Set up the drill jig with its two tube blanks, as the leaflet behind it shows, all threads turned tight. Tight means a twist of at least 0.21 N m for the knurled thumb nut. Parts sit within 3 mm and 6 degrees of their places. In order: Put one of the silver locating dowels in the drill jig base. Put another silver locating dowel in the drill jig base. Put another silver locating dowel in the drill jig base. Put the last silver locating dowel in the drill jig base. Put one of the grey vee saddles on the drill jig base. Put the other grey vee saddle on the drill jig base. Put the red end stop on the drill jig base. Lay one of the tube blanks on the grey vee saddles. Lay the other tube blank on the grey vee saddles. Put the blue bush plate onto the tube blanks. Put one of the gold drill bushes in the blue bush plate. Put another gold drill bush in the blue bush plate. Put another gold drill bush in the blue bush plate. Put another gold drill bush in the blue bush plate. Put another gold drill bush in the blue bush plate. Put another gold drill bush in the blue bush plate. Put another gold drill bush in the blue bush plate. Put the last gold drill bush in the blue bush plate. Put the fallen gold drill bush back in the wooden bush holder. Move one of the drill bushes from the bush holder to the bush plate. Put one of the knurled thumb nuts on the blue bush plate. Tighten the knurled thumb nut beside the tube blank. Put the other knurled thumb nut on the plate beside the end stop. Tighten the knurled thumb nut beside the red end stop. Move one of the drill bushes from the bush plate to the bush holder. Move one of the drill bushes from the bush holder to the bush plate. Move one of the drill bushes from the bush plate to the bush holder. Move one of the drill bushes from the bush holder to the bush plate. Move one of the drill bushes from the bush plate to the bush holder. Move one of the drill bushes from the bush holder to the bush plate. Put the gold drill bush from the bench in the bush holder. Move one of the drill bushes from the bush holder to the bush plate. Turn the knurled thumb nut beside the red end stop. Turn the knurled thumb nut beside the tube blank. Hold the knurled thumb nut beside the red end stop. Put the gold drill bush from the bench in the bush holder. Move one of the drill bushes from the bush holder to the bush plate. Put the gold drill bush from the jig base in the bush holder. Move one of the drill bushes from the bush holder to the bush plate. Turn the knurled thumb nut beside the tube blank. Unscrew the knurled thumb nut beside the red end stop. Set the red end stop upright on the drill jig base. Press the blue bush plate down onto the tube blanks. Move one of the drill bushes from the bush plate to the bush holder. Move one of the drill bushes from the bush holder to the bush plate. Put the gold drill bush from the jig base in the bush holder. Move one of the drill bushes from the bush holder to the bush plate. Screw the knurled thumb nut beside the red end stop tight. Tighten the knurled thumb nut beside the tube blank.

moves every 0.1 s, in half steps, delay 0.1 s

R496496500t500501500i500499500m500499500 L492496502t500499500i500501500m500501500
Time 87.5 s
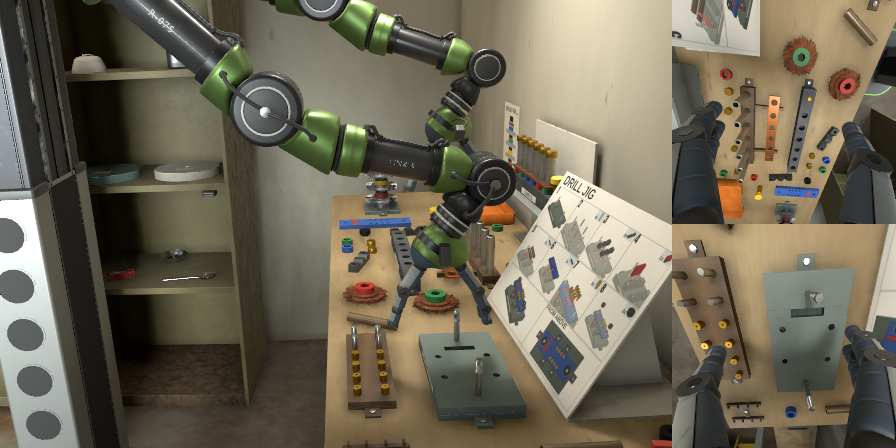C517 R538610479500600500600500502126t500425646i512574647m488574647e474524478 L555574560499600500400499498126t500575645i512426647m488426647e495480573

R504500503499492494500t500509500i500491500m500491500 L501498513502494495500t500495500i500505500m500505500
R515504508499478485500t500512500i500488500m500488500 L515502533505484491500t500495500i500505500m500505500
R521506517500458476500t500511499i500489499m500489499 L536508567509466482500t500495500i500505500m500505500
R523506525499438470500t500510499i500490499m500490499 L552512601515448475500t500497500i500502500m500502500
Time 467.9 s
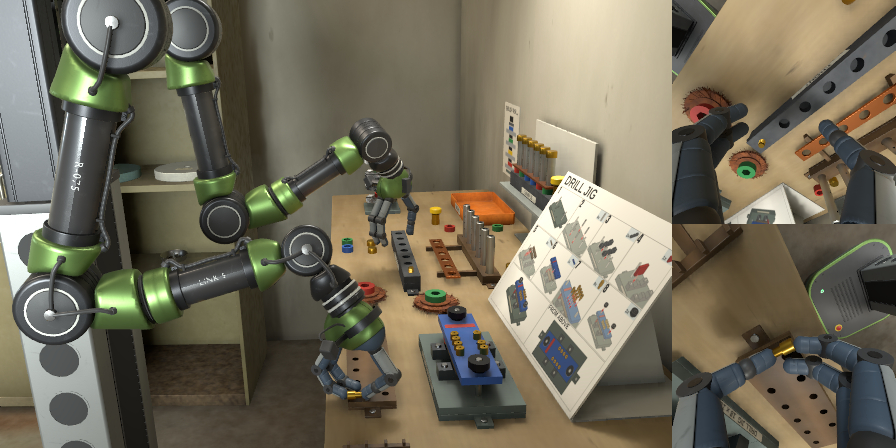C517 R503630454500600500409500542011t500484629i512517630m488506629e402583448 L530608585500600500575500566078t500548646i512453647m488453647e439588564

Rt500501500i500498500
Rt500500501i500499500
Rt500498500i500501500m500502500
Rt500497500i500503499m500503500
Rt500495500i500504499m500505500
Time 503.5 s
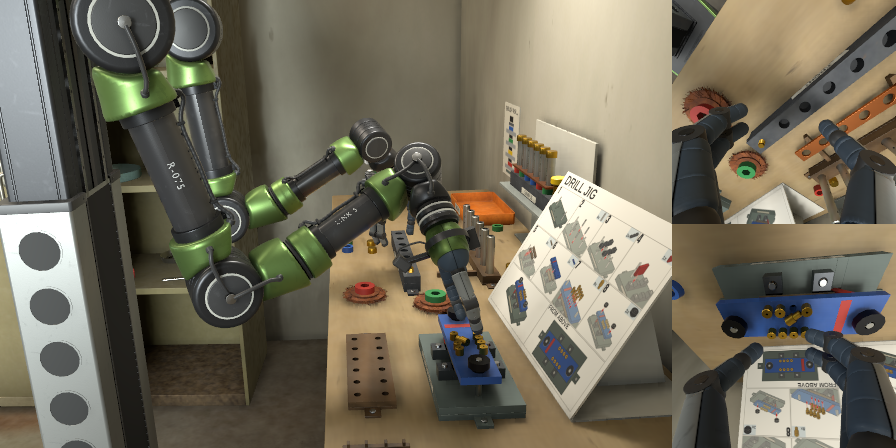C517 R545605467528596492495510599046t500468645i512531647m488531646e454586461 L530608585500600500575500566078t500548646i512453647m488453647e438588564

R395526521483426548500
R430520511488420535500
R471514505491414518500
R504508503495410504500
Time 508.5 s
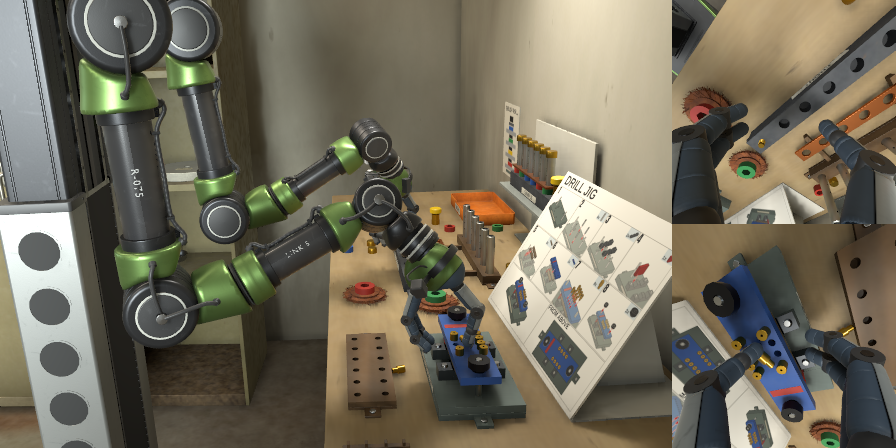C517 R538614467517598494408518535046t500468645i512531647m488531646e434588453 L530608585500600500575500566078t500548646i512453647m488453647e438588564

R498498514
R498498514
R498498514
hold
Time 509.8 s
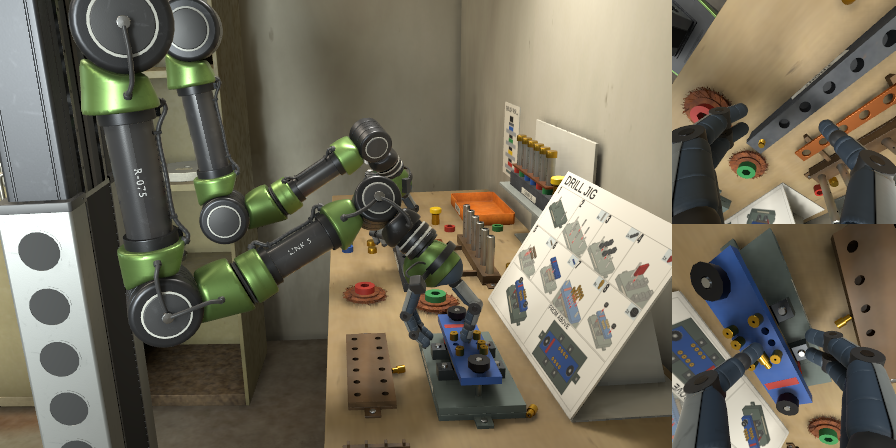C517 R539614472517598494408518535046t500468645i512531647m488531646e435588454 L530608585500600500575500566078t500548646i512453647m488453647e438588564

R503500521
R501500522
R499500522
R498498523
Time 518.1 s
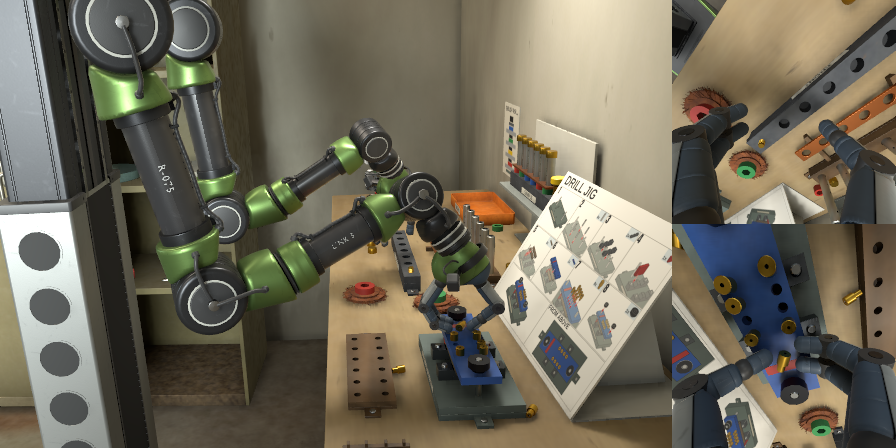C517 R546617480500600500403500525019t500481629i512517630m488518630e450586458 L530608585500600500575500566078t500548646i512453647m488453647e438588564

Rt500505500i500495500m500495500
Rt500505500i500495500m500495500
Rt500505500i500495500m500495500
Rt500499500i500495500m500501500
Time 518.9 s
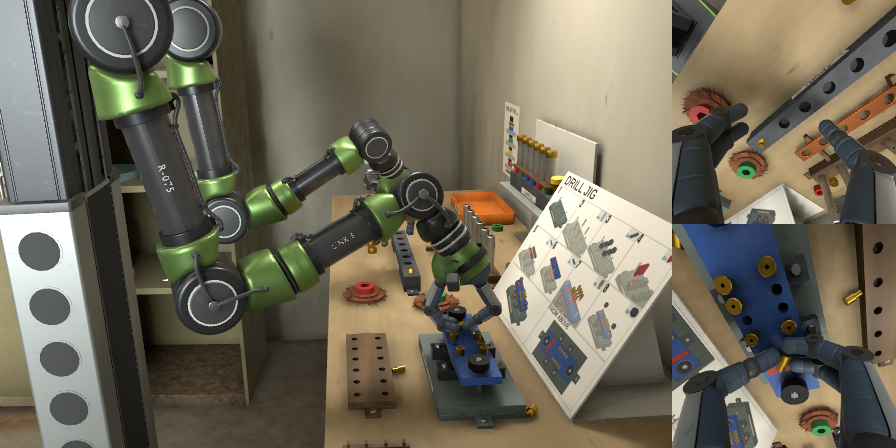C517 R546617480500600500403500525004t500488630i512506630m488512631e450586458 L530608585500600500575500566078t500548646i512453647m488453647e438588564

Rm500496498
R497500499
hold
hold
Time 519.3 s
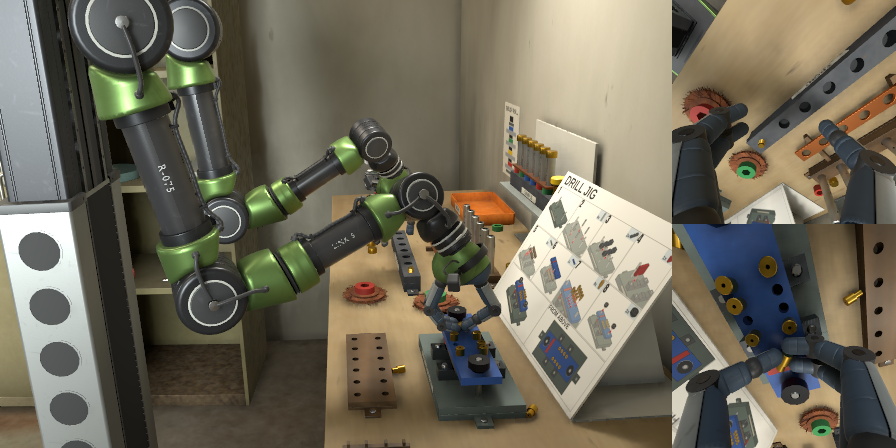C517 R546617480500600500403500525002t500490629i512507630m488511631e450586458 L530608585500600500575500566078t500548646i512453647m488453647e438588564

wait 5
R497492499
R497486499
R497478499
R500476500
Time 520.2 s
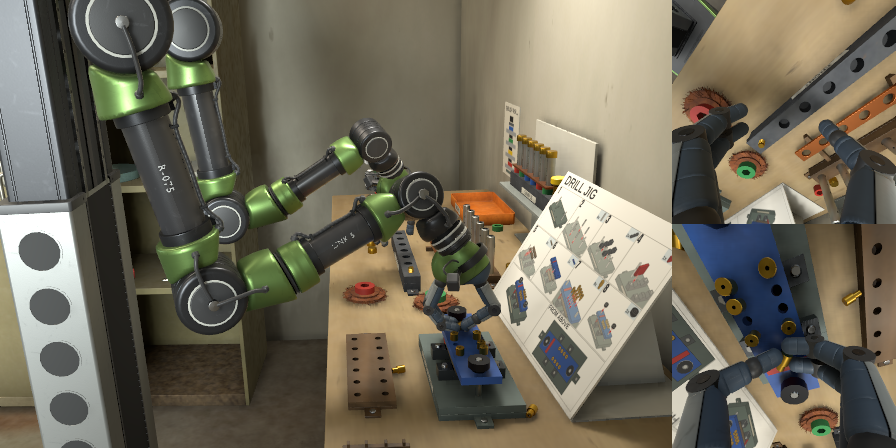C517 R546617479500600500403500525002t500490629i512506630m488511631e450586458 L530609585500600500575500566078t500548646i512453647m488453647e438588564

R500480500
hold
R497494499
hold
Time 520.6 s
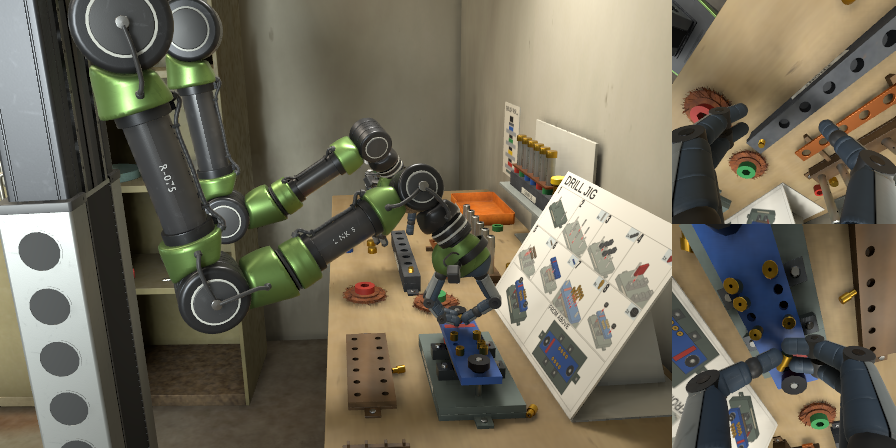C517 R546614480500600500403500525002t500490629i512506630m488511631e451586459 L530608585500600500575500566078t500548646i512453647m488453647e438588564

hold
hold
R495482498500502500500
R489466494500508500500
R464460479500520500500
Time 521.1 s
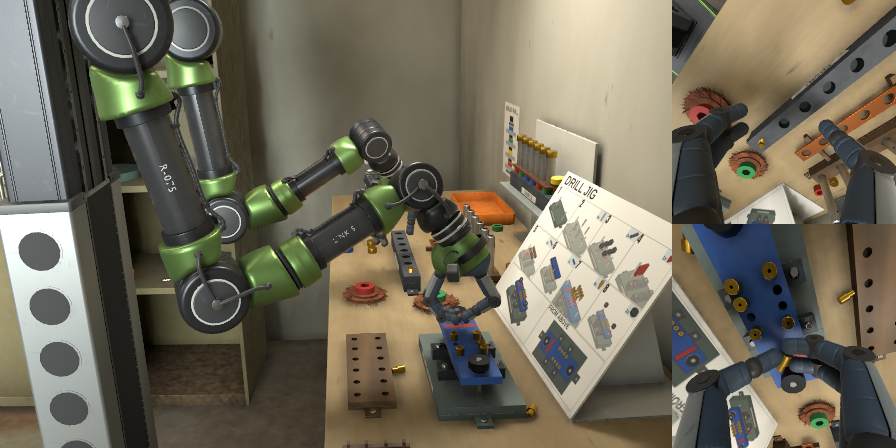C517 R546613479500600500403500525002t500490629i512506630m488511631e451586459 L530608585500600500575500566078t500548646i512453647m488453647e438588564

R436466462500534500500
R406482445500546500500
R387494434500554500500
R377508427500560500500
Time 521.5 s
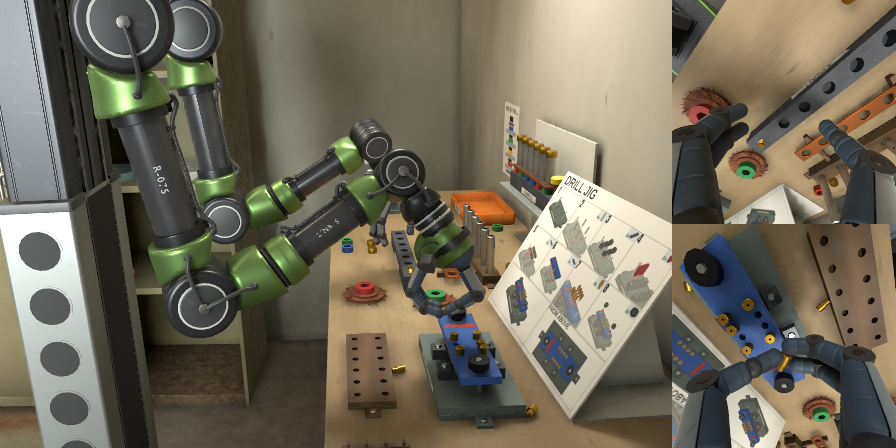C517 R536608474500600500409500541002t500490629i512506630m488511631e447587457 L530609585500600500575500566078t500548646i512453647m488453647e438588564

R376518426500562500500
R376530426498562501500
R380538428498560501500
R386548432498558501500
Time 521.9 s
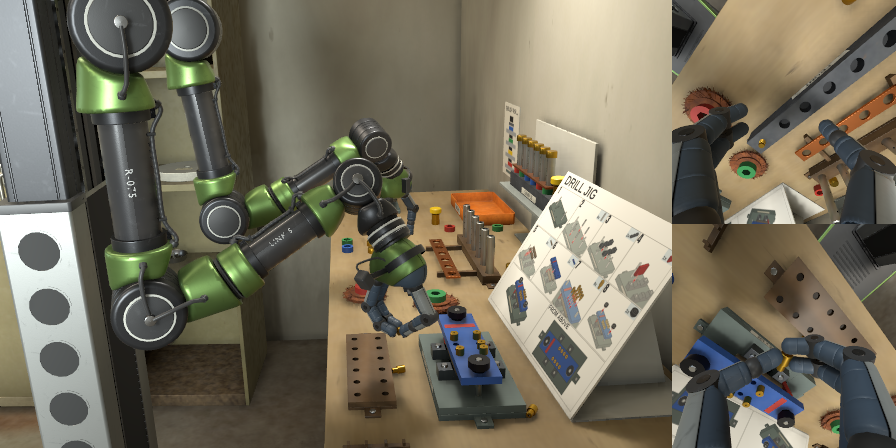C517 R518611463501600500427500568002t500490629i512506630m488511631e430588452 L530608585500600500575500566078t500548646i512453647m488453647e438588564

R396556439500556500500t500502499m500495497
R416564449500550500500
R436566464500544500500
R460562477499532503500
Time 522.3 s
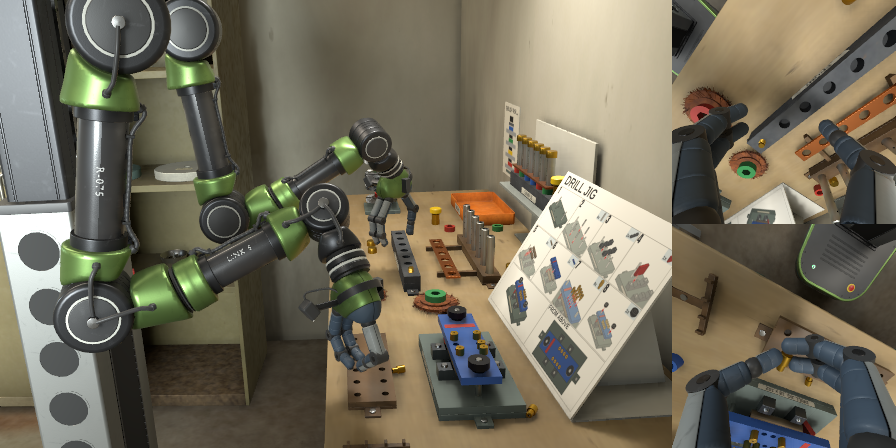C517 R502620454501600500450500586002t500490629i512506630m488511631e414586447 L530608585500600500575500566078t500548646i512453647m488453647e438588564

R479550488499522503500
R491534495
R495516498500506500500
R497506499
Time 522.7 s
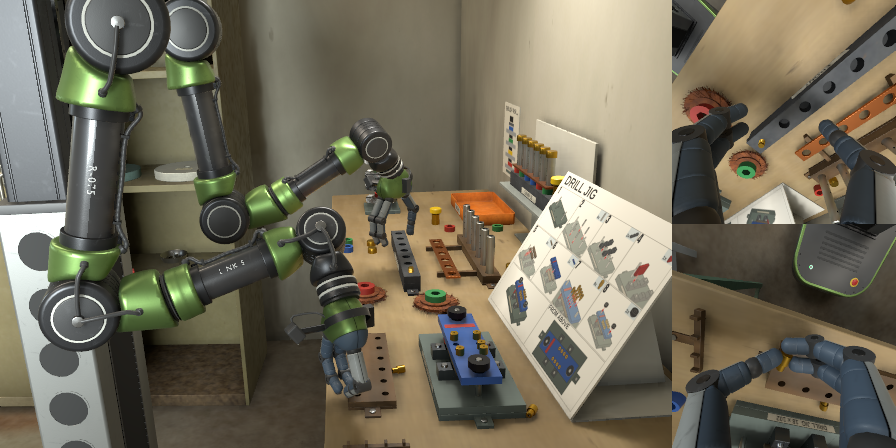C517 R499627452500600500461500592002t500490629i512506630m488511631e409585447 L530609585500600500575500566078t500548646i512453647m488453647e439588564

hold
hold
hold
R496502502
R494506501
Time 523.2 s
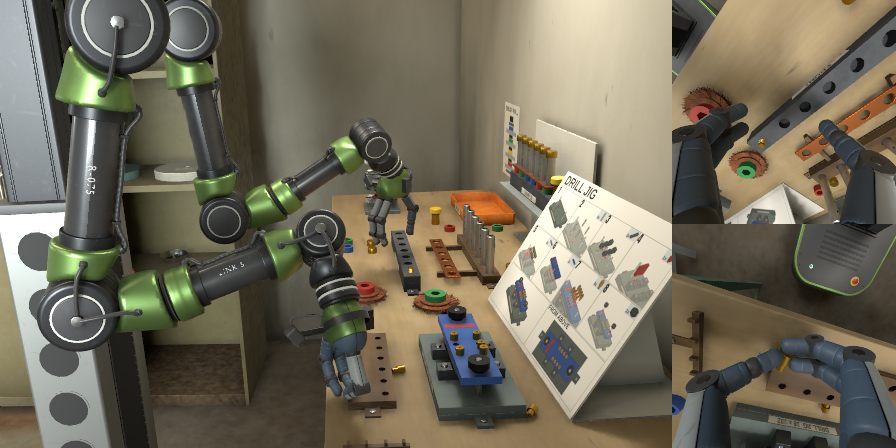C517 R499628452500600500461500592002t500490629i512506630m488511631e409585447 L530608585500600500575500566078t500548646i512453647m488453647e438588564

R492510502
R492510502
R494508501
hold
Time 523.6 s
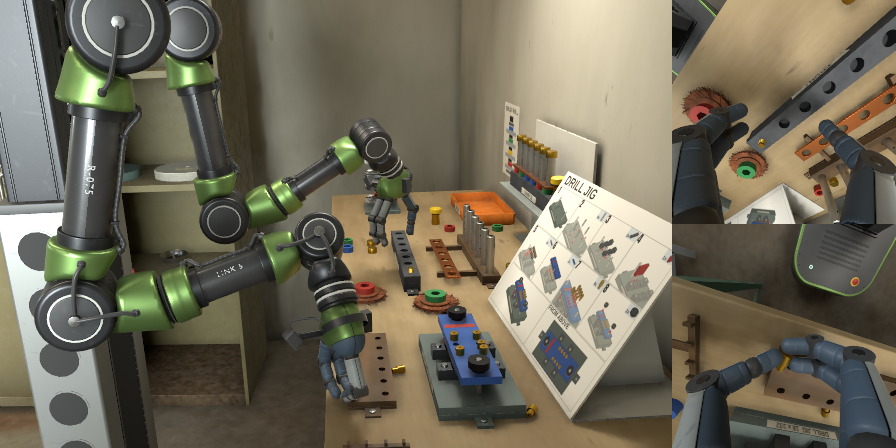C517 R498629452500600500461500592002t500490629i512506630m488511631e408585446 L530608585500600500575500566078t500548646i512453647m488453647e439588564

hold
hold
Rt500501500m500496498
Rm500499499
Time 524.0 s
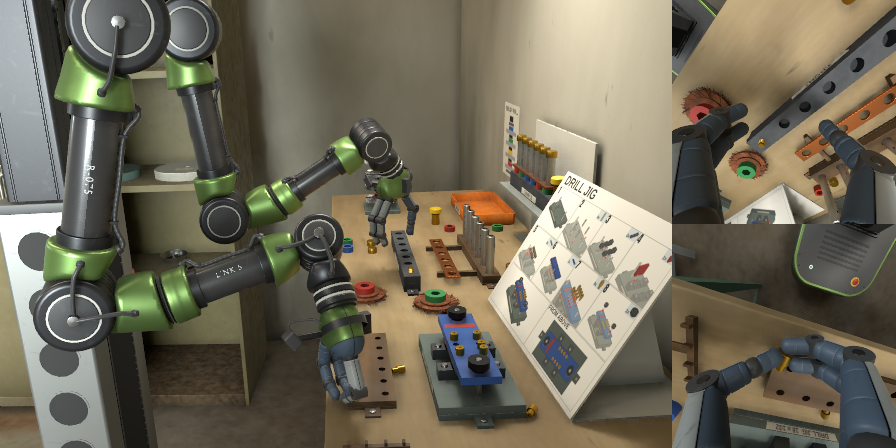C517 R498630452500600500461500592002t500490629i512506630m488511631e408584446 L530609585500600500575500566078t500548646i512453647m488453647e439588564

Rt500499500i500501500m500501500
Rt500498500i500503500m500502500
Rt500496500i500504500m500504500
Rt500495500i500505500m500505500
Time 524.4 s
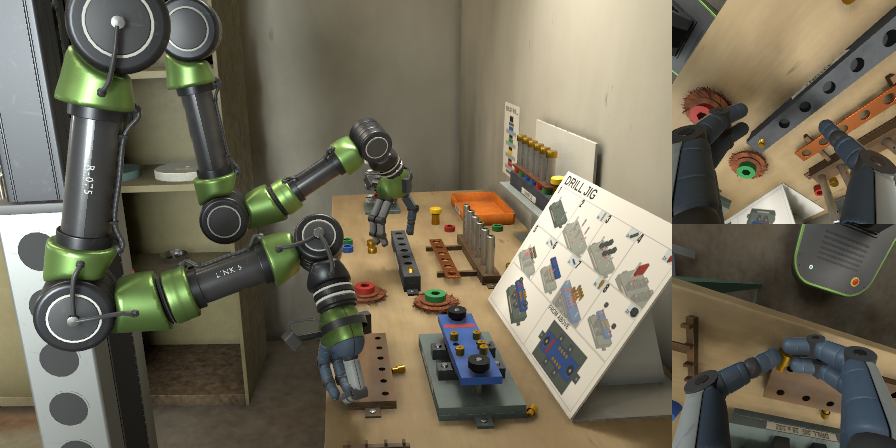C517 R498630452500600500461500592005t500488629i512508630m488513631e408584446 L530608585500600500575500566078t500548646i512453647m488453647e439588564

Rt500492500i500509501m500507500
Rt500495500i500508501m500504500
Rt500497500
Ri500503500
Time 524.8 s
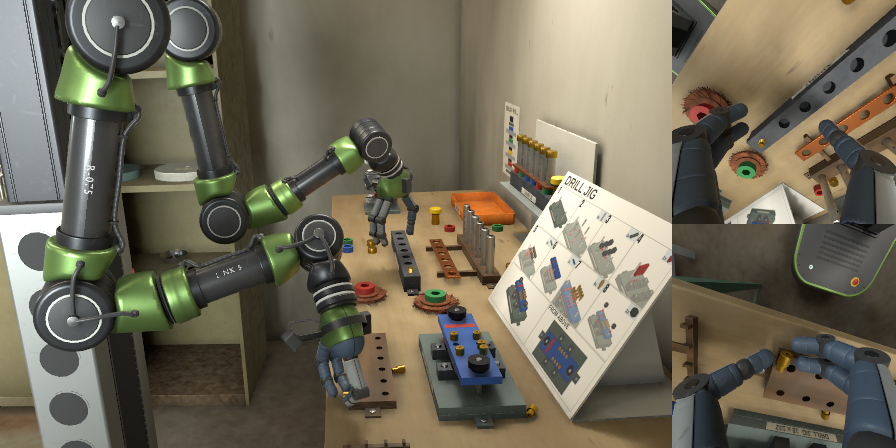C517 R498630452500600500461500592020t500481630i512516630m488519631e408584446 L530608585500600500575500566078t500548646i512453647m488453647e439588564

hold
Ri500501500
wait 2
R500498500
R500490500
R497484499
R497476499
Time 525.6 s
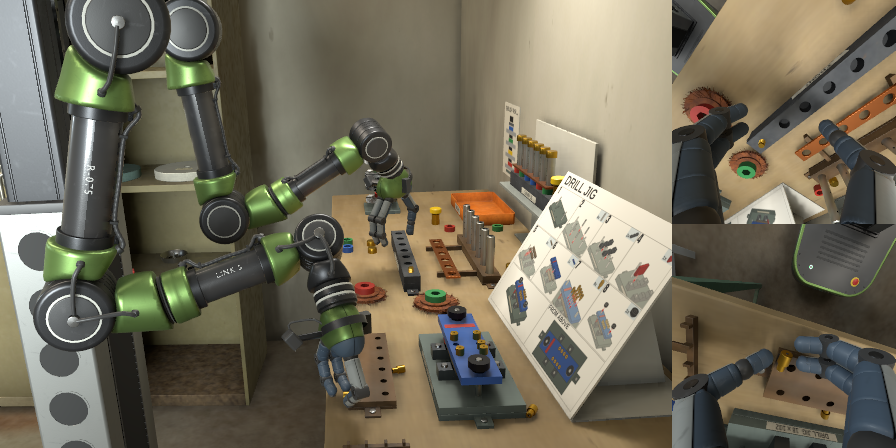C517 R498630452500600500461500592021t500480630i512518630m488519631e408584446 L530608585500600500575500566078t500548646i512453647m488453647e439588564

R497474499
R498472501
R498474501
R498480501
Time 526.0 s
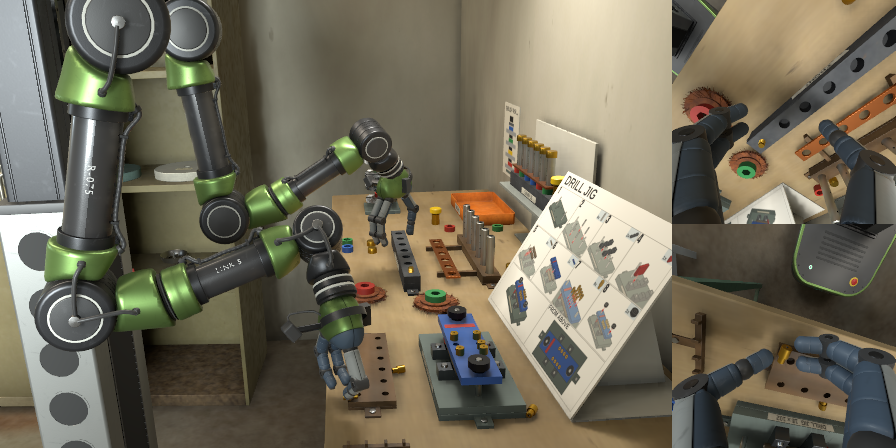C517 R498626452500600500461500592021t500480630i512519630m488519631e409585446 L530608585500600500575500566078t500548646i512453647m488453647e439588564

hold
hold
hold
hold
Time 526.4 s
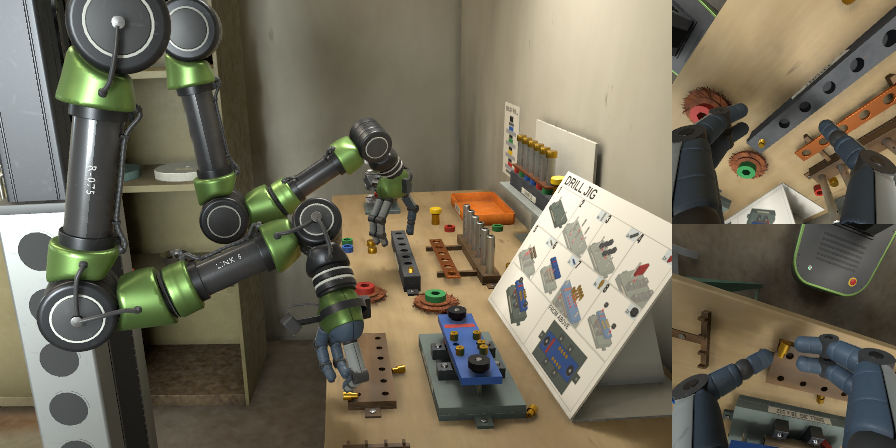C517 R498624452500600500461500592021t500480630i512519630m488519631e409585446 L530608585500600500575500566078t500548646i512453647m488453647e439588564

Rt500497502i500502502m500502502
Rt500486511i500514511m500513510
Rt500466518i500534518m500533517
Rt500454513i500542513m500542513
Rt500461504i500536505m500536505
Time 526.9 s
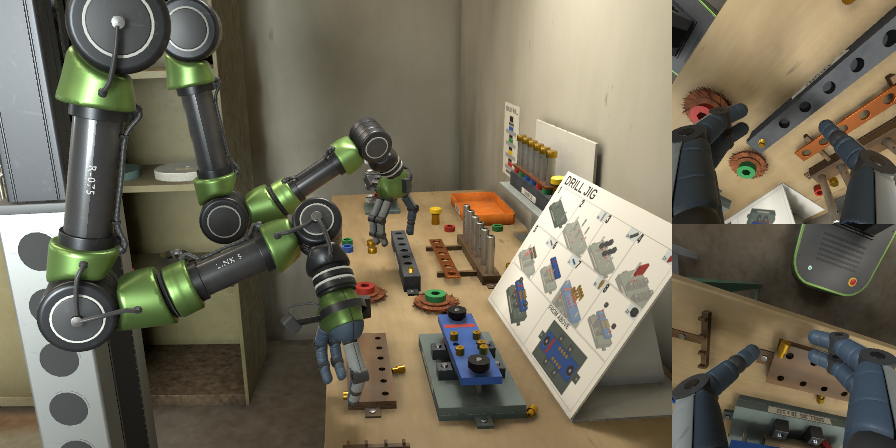C517 R498624452500600500461500592068t500457645i512542646m488541646e409585446 L530608585500600500575500566078t500548646i512453647m488453647e439588564

hold
Rt500490498i500513498m500513498
hold
Rt500499500
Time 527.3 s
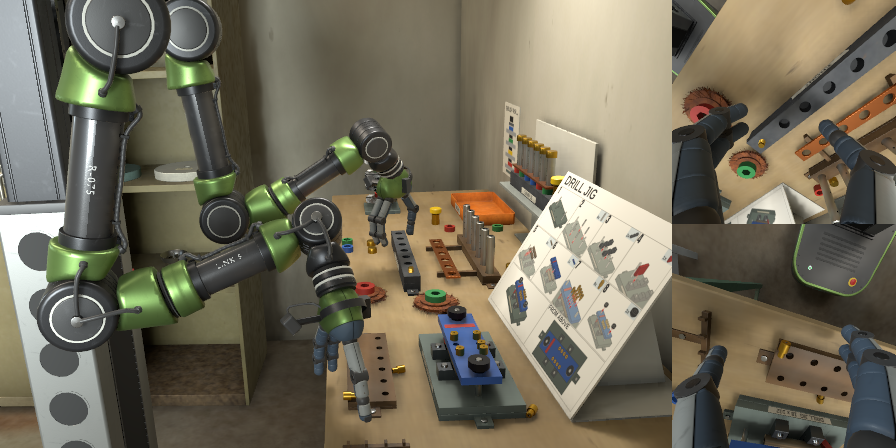C517 R498624452500600500461500592126t500425645i512572647m488571647e409585446 L530608585500600500575500566078t500548646i512453647m488453647e439588564

R497498499505504496500t500509500i500492500m500491500
R496496497516514488500t500512500i500488500m500488500
R496496495529528477500t500511500i500489500m500489500
R493494494543542464500t500511499i500490499m500490499
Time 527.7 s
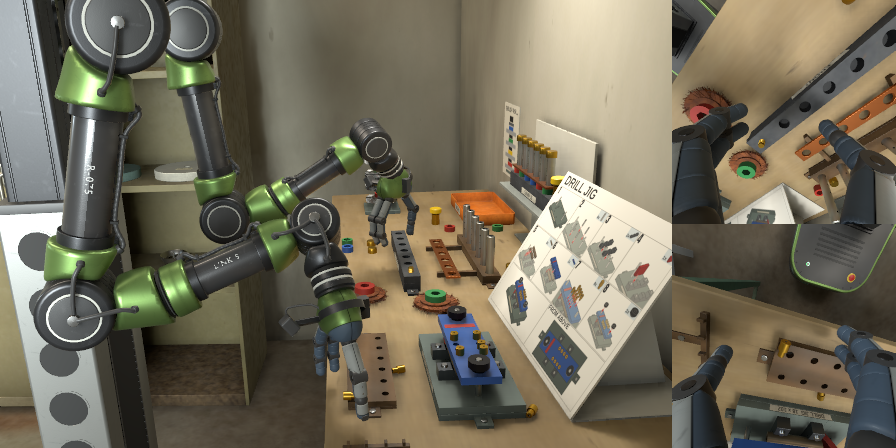C517 R498623452503600504464497593112t500435646i512563647m488563647e408584446 L530609585500600500575500566078t500548646i512453647m488453647e439588564

R493492494549550453500t500511500i500489500m500489500
R491492495551556445500t500511500i500489500m500489500
R490492498549556439500t500512500i500488500m500488500
R488492499545558437500t500512500i500489500m500488500
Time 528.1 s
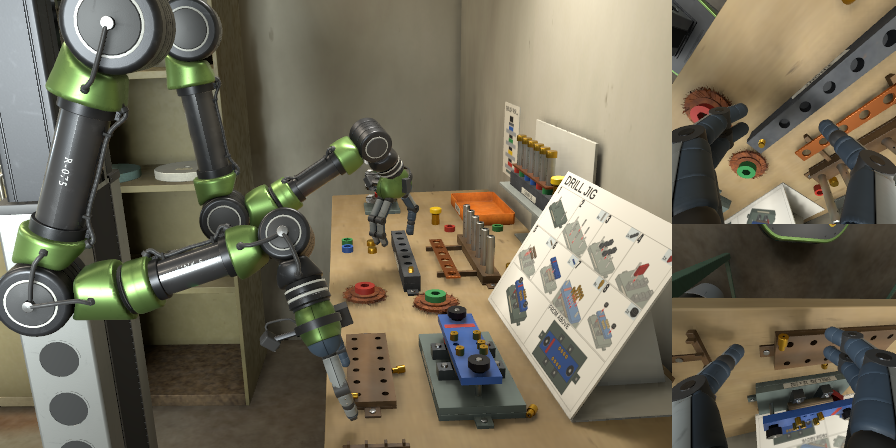C517 R498623452530592524486480597086t500448646i512551647m488550647e395580450 L530608585500600500575500566078t500548646i512453647m488453647e438588564

R489492501539558433500t500511500i500489500m500488500
R490494502534558431500t500512500i500488500m500488500
R490496502528554434500t500512500i500488500m500488500
R490496502524548438500t500512500i500488500m500488500
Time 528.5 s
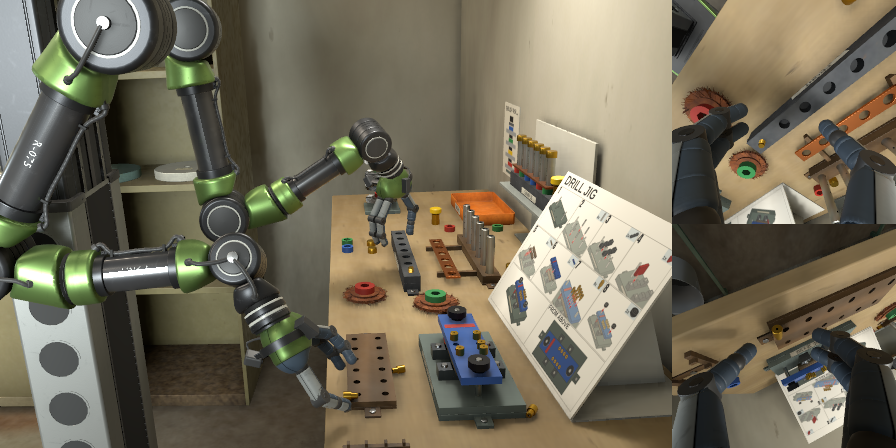C517 R497621452567570525506462592057t500462646i512537647m488536647e377569451 L530608585500600500575500566078t500548646i512453647m488453647e439588564

R493496503517542443500t500512500i500488500m500488500
R495496503512538446500t500513500i500487500m500488500
R498496501509536449500t500502499i500498499m500498499
R500496500506534453500t500502500i500498500m500498500
